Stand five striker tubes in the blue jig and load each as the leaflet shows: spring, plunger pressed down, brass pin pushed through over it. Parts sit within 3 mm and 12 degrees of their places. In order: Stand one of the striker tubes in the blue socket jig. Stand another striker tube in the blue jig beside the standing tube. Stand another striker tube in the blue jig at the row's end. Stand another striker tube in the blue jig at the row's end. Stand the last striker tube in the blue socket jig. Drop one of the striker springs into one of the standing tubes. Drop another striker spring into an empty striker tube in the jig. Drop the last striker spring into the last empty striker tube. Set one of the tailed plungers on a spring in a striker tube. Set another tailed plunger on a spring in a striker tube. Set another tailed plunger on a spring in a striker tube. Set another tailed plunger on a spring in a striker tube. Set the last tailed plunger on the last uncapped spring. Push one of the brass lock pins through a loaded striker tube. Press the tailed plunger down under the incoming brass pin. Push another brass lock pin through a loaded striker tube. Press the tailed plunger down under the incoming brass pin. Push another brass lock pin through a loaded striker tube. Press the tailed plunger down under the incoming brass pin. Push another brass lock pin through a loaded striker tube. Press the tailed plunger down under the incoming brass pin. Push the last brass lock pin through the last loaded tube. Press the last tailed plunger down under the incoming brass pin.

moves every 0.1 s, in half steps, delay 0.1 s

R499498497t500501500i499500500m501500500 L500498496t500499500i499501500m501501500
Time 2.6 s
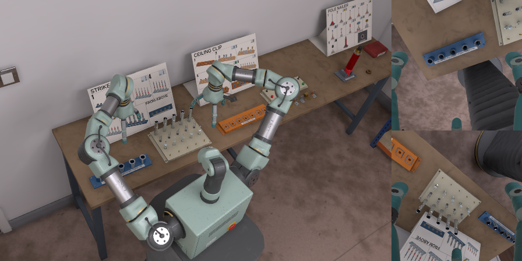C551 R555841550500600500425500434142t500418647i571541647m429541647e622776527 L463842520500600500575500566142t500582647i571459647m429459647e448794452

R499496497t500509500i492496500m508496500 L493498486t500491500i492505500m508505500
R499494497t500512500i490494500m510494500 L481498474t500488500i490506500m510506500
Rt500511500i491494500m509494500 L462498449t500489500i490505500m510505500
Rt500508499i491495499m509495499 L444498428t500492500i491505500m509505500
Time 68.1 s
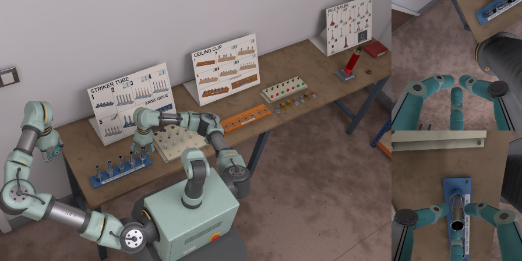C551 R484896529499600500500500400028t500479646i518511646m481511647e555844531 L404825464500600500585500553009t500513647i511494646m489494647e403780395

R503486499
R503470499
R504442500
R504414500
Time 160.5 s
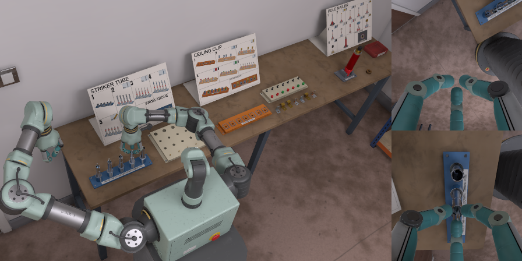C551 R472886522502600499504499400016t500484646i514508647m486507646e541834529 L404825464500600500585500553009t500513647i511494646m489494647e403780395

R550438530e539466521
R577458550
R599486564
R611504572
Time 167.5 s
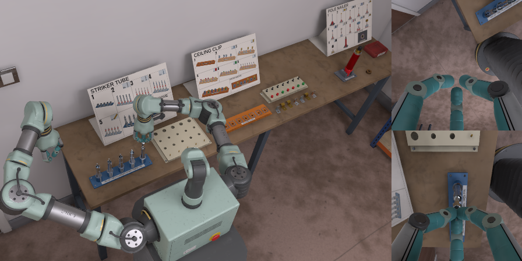C551 R484875529499600501504501400001t500492646i507504646m492505646e554826534 L404825464500600500585500553009t500513647i511494646m489494647e403780395

R503552499
R503548499
R503536499
R504520498
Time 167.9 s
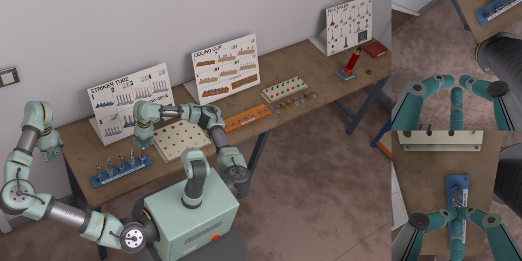C551 R484885529500600501504501400001t500492646i507504646m492505646e554834533 L404825464500600500585500553009t500513647i511494646m489494647e403780395

hold
hold
hold
R503498499t500503498i496498498m504498498 L508506505500506500500
R503496499t500501499i499499499m501499499 L515516514500514500500
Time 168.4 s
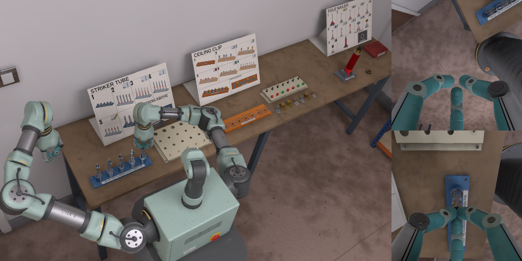C551 R484887529499600501504501400001t500492646i507504646m492505646e555836533 L404825464500600500585500553009t500513647i511494646m489494647e403780395

R503480499t500499500i501500500m499500500 L524530525500524500500
R504464500t500498500i502501500m498501500 L531540532500530500500
R518448505t500497500i503502500m497502500 L537544536500534500500
R537448510498500499500t500496500i504502500m496502500 L538548537500536500500
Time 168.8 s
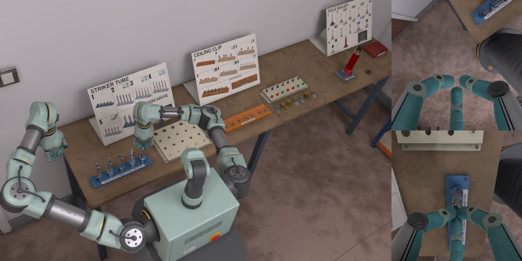C551 R484884529499600501504501400004t500490646i508504646m490505647e555834533 L407829468500600500590500543009t500513647i511494646m489494647e402782399

R563482517t500495500i505503500m497502500 L537548538502538501500
R585526524 L539548539502538501500
R596560529m499501500e589558503 L539548539500538500500
R597572530e589568496 L539548539500538500500
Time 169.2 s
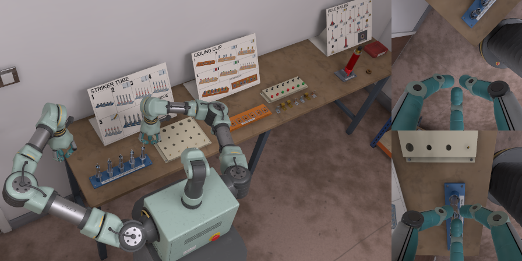C551 R493881532500600501504501400013t500485646i513507646m487507646e563831536 L412839475500600500598500521009t500513647i511494646m489494647e402786406

R594574528 L537548538501538498500
R589576524t500499500 L535548537501536498500
R572576518 L535548537501536498500
R552578512 L535548537502538501500
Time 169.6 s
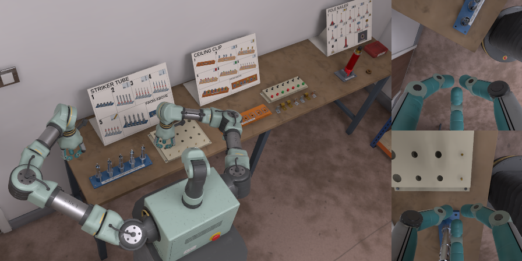C551 R510894537500600500504500400015t500485646i514507646m487508646e580842534 L419848482500600500600500498009t500513647i511494646m489494647e403789414

R531574508 L534548539502538501500
R515566503 L533548538500538500500
R506554499500502500500 L533550538500536500500
R502544497 L534550536500536500500
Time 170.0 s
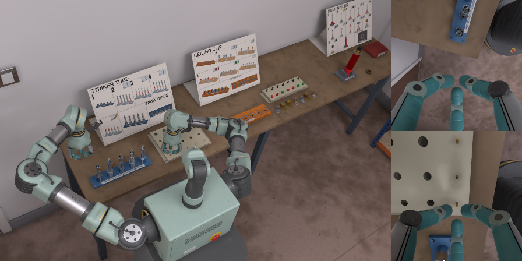C551 R517908539500600500504500400016t500484646i514507646m487508646e587851531 L425857490500600500597500475009t500513647i511494646m489494647e404793422

R501526498 L535548537503538499500
R501510498 L535548537501538498500
L533556533501534498500
L528562527500528500500
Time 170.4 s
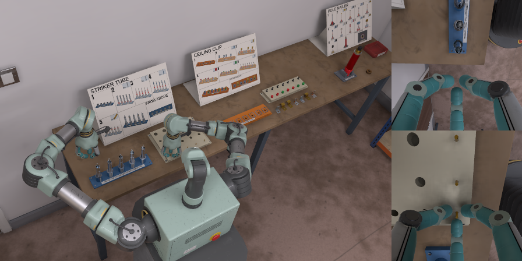C551 R517914539500600500503500400016t500484646i514507646m487508646e587855530 L431866497500600500588500453009t500513647i511494646m489494647e407798431

L518560516502518501500
L509550508502510501500
L502530501
hold
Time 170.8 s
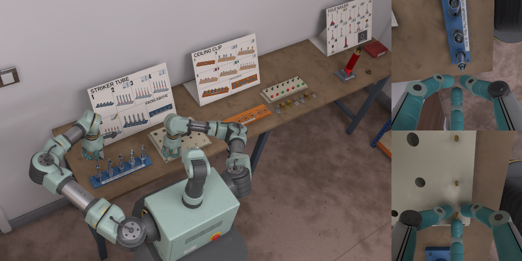C551 R517914539500600500503500400016t500484646i514507646m487508646e587855530 L434877501500600500581500442009t500513647i511494646m489494647e409804436

hold
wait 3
R499498497
R498498496 L499498497
hold
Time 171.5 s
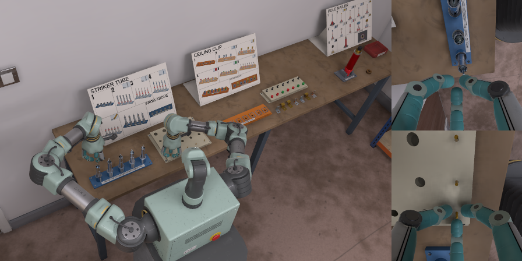C551 R517914539500600500503500400016t500484646i514507646m487508646e587855530 L434879501500600500581500441009t500513647i511494646m489494647e409805437

hold
hold
Rt500503500i497499500m503498500
Rt500504500i496498500m504498500
Rm504498500
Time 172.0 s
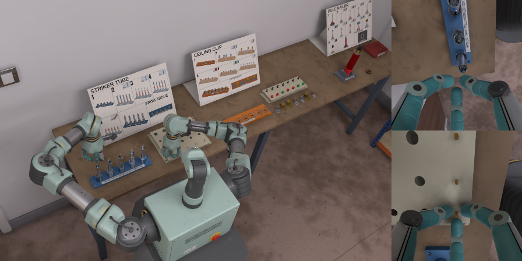C551 R517914539500600500503500400015t500484646i513507646m487508646e587855529 L434879501500600500581500441009t500513647i511494646m489494647e409805437

Rt500504500i496498500m504497500
Rt500504500i496498500m504497500
Rt500504500i496498500m504497500
Rt500504500i496498500m505498500
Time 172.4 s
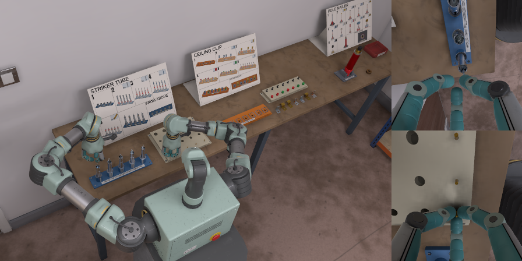C551 R517914539500600500503500400003t500490646i508505647m492504647e587855529 L434879501500600500581500441009t500513647i511494646m489494647e409805437

R501496498t500501499i498499498m503499498
Rt500503498i494496496m506497496
hold
R501494498i495497497
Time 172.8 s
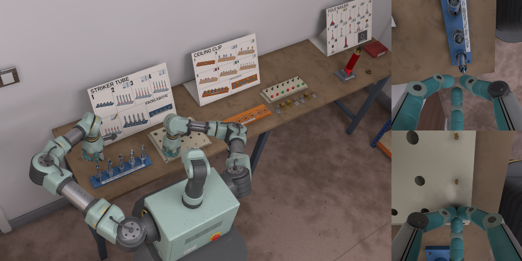C551 R517914539500600500503500400000t500491646i507504646m494504647e587855530 L434879501500600500581500441009t500513647i511494646m489494647e409805437

R501482498
R499468497
R498454496502500501500
R489448491505500503500
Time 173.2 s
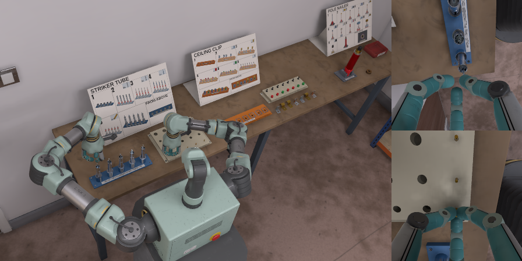C551 R517911539500600500503500400000t500491646i507504646m494503646e587854530 L434879501500600500581500441009t500513647i511494646m489494647e409805437

R471456474515500510500e485494505
R451470458525500514500
R434482443533500519500
R426486438536500521500
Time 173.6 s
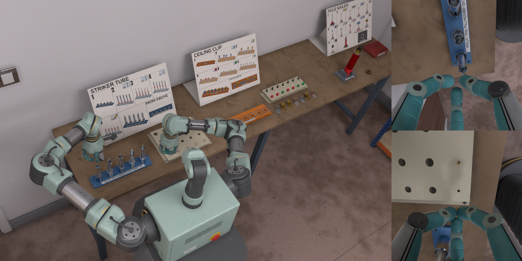C551 R511904535494599510503511401000t500491646i507504646m494503646e585851531 L434879501500600500581500441009t500513647i511494646m489494647e409805437

R423488436539500525500
R423488436539500525500e432538484
R424488434539500525500t500504498m504497497e424542477
R423488436539500525500
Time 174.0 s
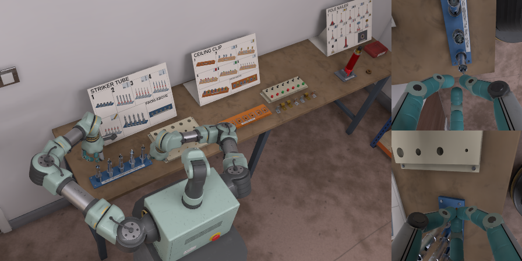C551 R497902525480592533500534406000t500491646i507504646m494503646e575856530 L434879501500600500581500441009t500513647i511494646m489494647e409805437

R424488437539500525500
R426488438539500525500
R428486439539498525500
R431488441540498526500
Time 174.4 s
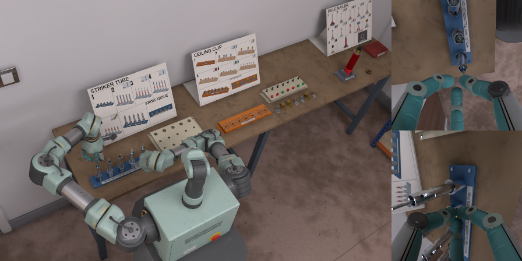C551 R484900516468580551494552415000t500491646i507504646m493503646e560863524 L434879501500600500581500441009t500513647i511494646m489494647e409805437

R433488445540500526500
R435488446539500525500
R435486446540500523500
R435488446540500523500
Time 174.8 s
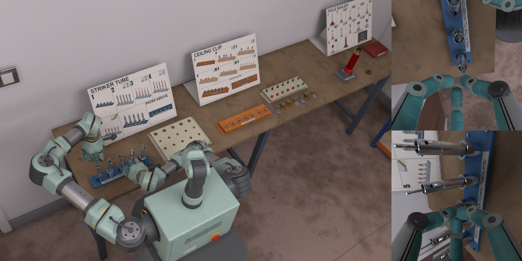C551 R470898505456557570484571432000t500491646i507504646m493503646e546872514 L434879501500600500581500441009t500513647i511494646m489494647e409805437

R435488446540500526500
R436488449539500525500 L501500498
R437490454539498525500e430492454 L501508498
R439492463537498524500e430484457 L501516498
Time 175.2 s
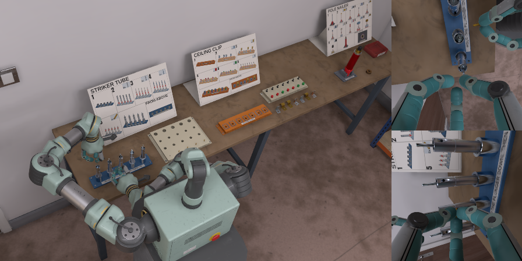C551 R458896496450532581472582450000t500491646i507504646m493503646e534877503 L434879501500600500581500441009t500513647i511494646m489494647e409805437

R441494474534500522500e437480461 L501522498
R445496481530500520500 L503522499
R455496488523500515500 L503520499
R468496491518498512500 L503516499
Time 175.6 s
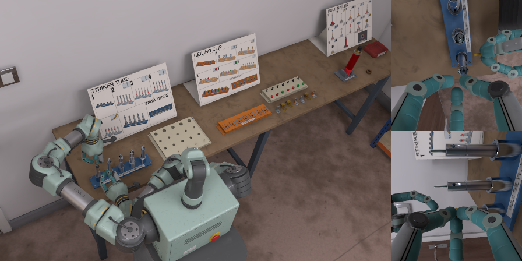C551 R447894492447507585461586468000t500491646i507504646m493503646e523875494 L434883501500600500581500441009t500513647i511494646m489494647e409808437

R484496495 L503510499
hold
Lt500501500
hold
hold
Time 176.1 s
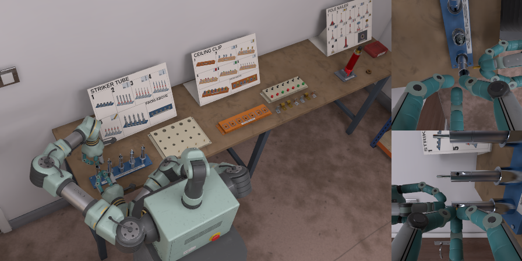C551 R443894491447500585458587473000t500491646i507504646m493503646e519874491 L434885501500600500581500441009t500513646i511494646m489494647e409809437

hold
hold
R504498500
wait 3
R502498501
hold
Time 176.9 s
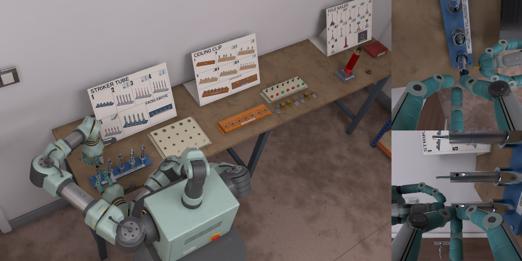C551 R443894491447500584458587473000t500491646i507504646m493503646e519874491 L434885501500600500581500441009t500513646i511494646m489494647e409809437

R502498504 Lt500501500
R500498504i496497498m504497498
R498498506 Lt500502501
R498498506
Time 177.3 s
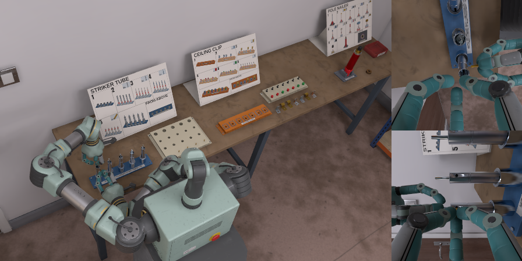C551 R443894492447500585458587473000t500491646i507504646m493503646e519874492 L434885501500600500581500441009t500513646i511494646m489494647e409809437

R500498504
R500498504
R500496504
R500496504 Lt500500501
